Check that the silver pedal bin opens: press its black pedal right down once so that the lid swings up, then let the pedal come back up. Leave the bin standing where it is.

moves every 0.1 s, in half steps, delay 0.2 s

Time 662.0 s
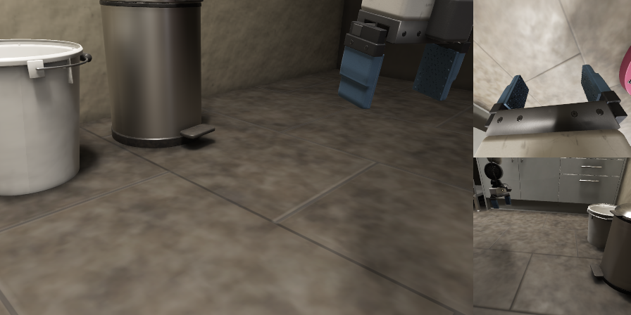C522 R539525347494599511590501543094e536319340

hold
R496502508500502500500
R493506522500504502500
R484510541502508506500
R475516561505510510500
R470518578509512518500
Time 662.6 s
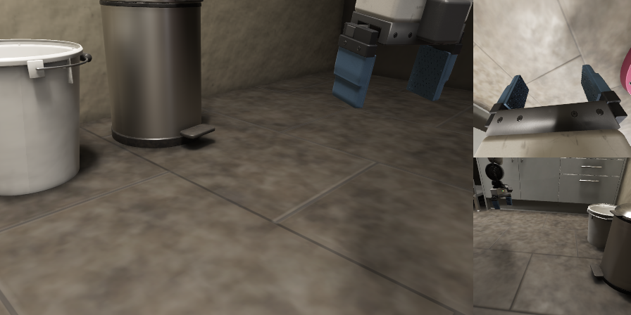C522 R537526352492599512592503540094e534321344

R466518586513514525500
R465516588516512529500
R466514584516512533460
R468514578516510533460
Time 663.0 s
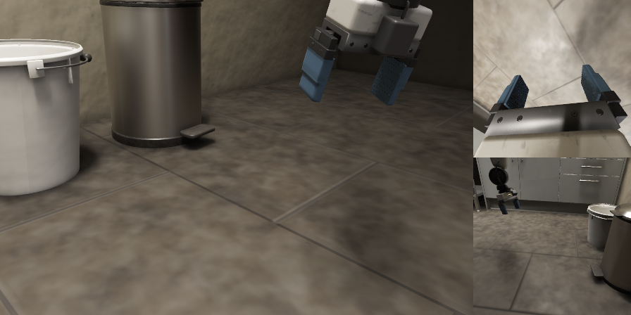C522 R530530369478595521594515532094e532327357

R470512576516510533460
R470512578514512535500
R468510580512512535500
R467512588506514532460
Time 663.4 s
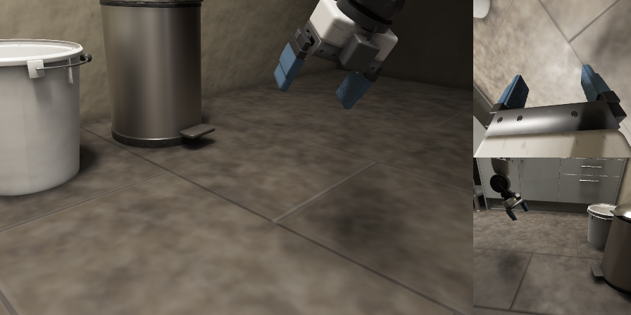C522 R523533386458584533590534527079e530335369

R465514596501518528460
R465516602495522522460
R465518604489522517460
R465518602485522513460
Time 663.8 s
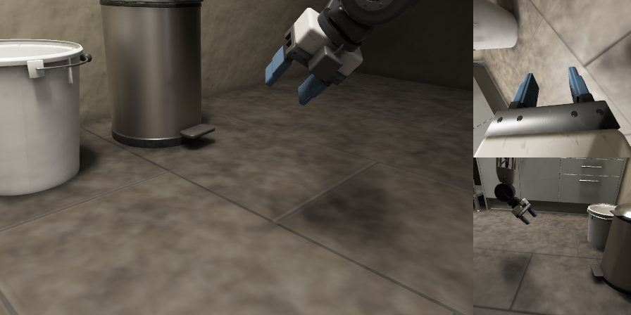C522 R516536406447574541584551516054e530343387

R467520602485524511460
R467520602485524511500
R465520602487522511500
R463520600487520511500
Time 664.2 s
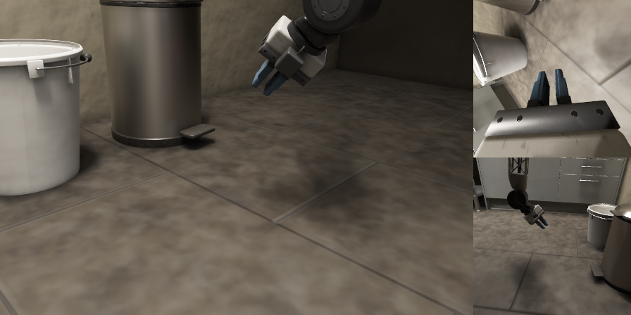C522 R509541428447574541580559495013e533347408

R465522600487520511500
R465524600486518509500
R463526598486518509500
R463530596487518511500
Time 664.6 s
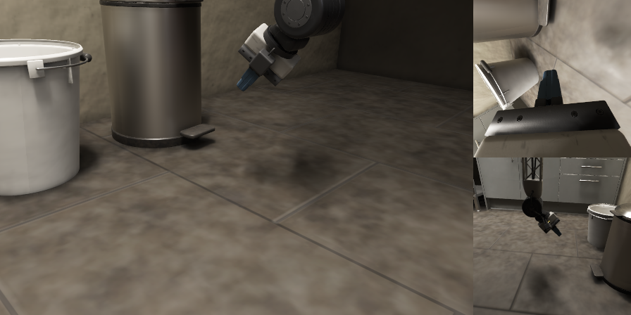C522 R501545450448575541574564478000e536352426

R459532594487516511500
R459536592488514509500
R459538590490512509500
R460542582492510506500
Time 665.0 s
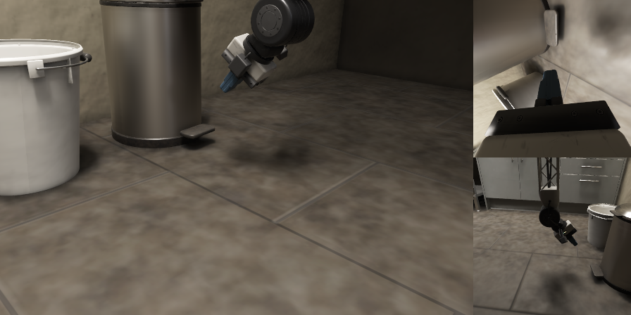C522 R492552471447575540565566463000e540360441

R460542570494508506500
R469536550496506504500
R478526531498504502500
R487516519
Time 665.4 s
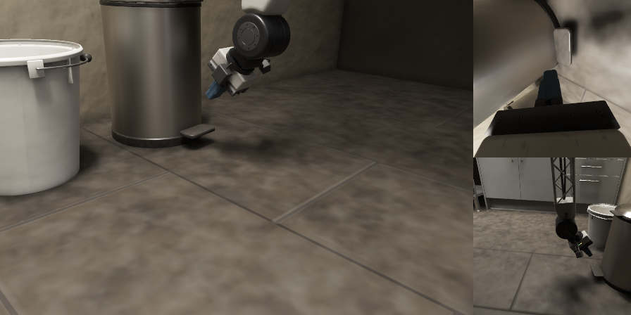C522 R484561486447575540560567456000e543372449

hold
hold
hold
hold
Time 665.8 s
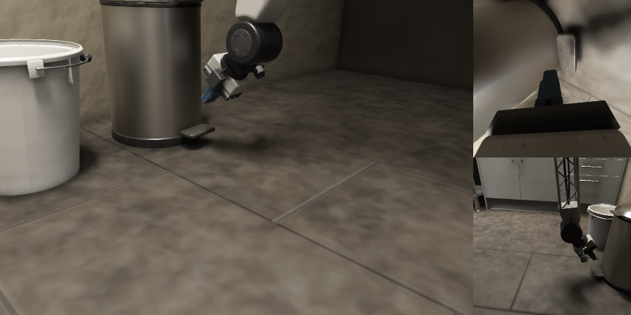C522 R483563488447574540559567455000e543374451

hold
hold
R500500498
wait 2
R500502500
R494508502
R486516507
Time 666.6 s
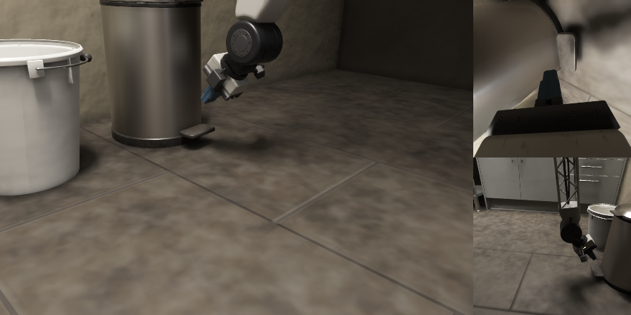C522 R483563488447574540559567455000e543374450

R479530511
R473540513
R475552511
R478556509
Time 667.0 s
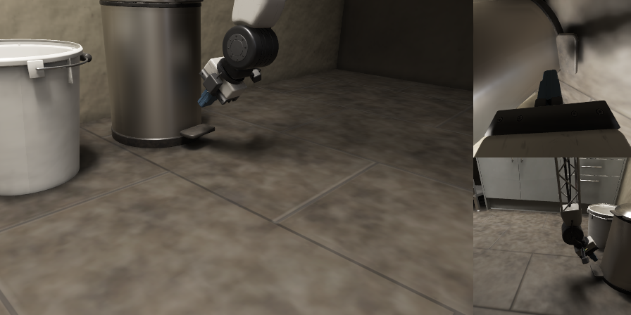C522 R479568490447574540559567455000e543382450

R488552505
R492542502
R498532500
R500526500
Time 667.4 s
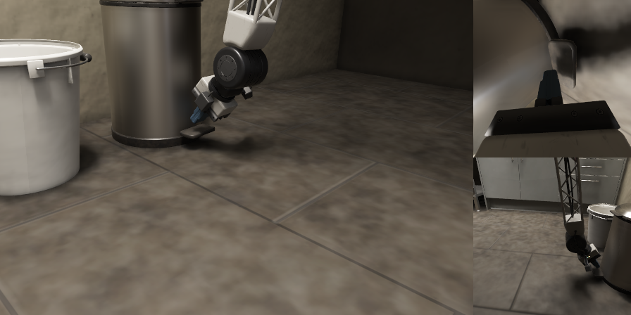C522 R475579491447574540559567455000e544394450

R500524500
R500528500
R500534500
R500536500
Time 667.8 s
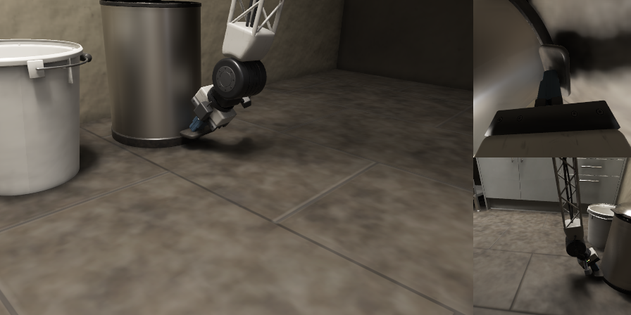C522 R475584491447574541559567455000e544398449

R500538500
R500536500
R500532500
R500526500
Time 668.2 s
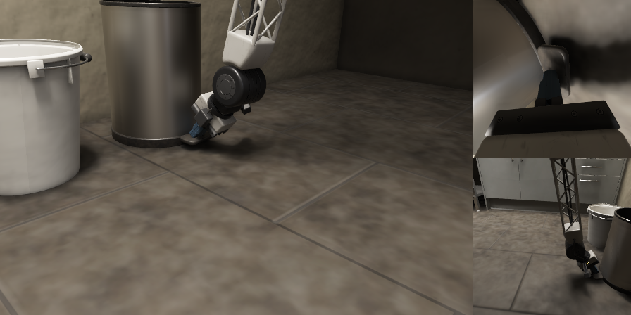C522 R475588491446574541559567455000e545403449

R502522500
R502524500
hold
hold
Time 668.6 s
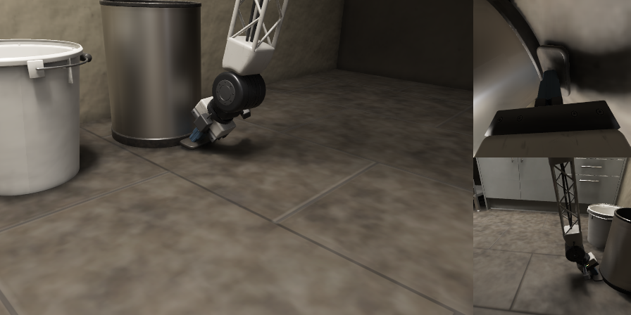C522 R475590491446574541559568455000e545405449

R502512500
R502502500
R502492500
R502480500
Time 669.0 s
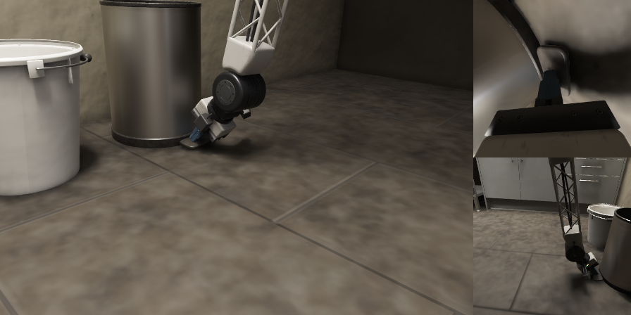C522 R475590491446574541559567455000e545404449

R500472500
R498468500
R498468500
R502464500500502500540
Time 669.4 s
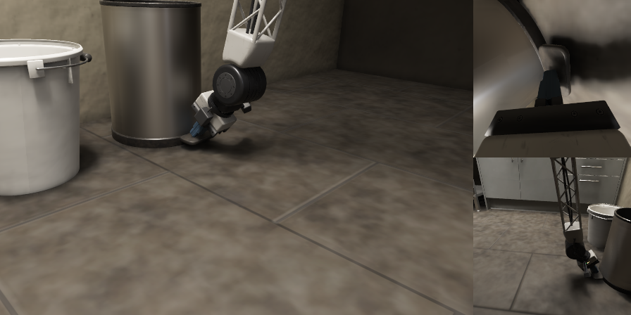C522 R475584491447574540559567455000e544398449

R510452493500502500540
R517438485500500500540
R533428474500500500540
R544424466500500500540
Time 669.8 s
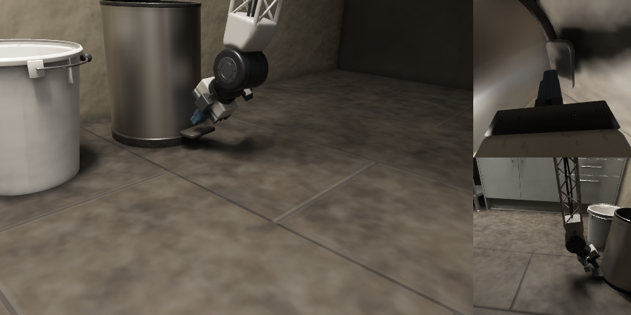C522 R477574490447574541559567455000e543387449

R554428459500500500540e492410494
R558434457500500500540
R556444457500500498540
R548454461500500498538
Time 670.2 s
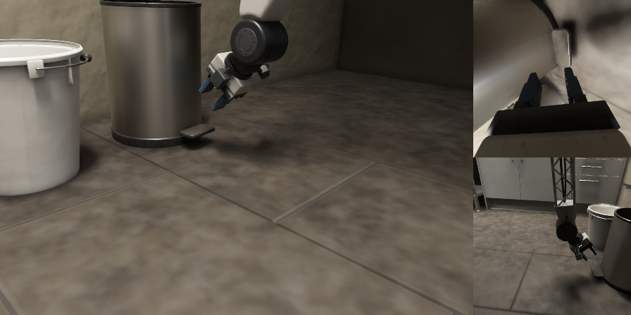C522 R488559482447574541559567455057e542368448

R537466472
R525480481
R511490489
hold
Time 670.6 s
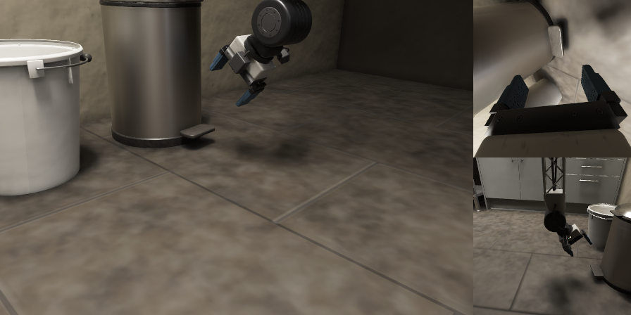C522 R497551475447575541559567455094e542359445

hold
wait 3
R500500502
R500500504
hold
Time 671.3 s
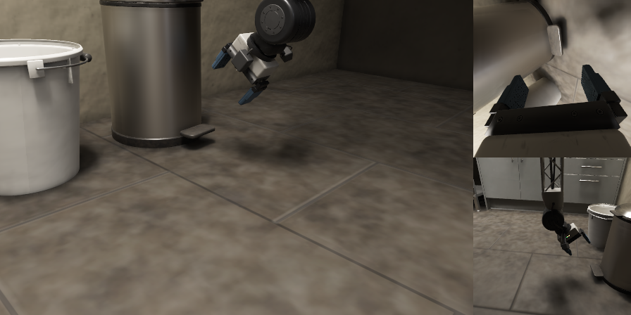C522 R497550475447575541559567455094e542358445

hold
hold
hold
hold
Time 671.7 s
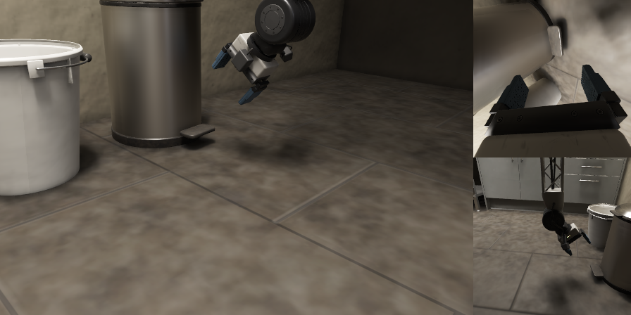C522 R497550475447575541559567455094e542358446

hold
hold
hold
hold
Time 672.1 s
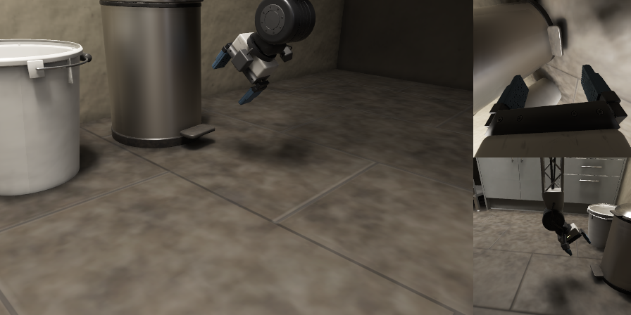C522 R497550475447575541559567455094e542358446

done
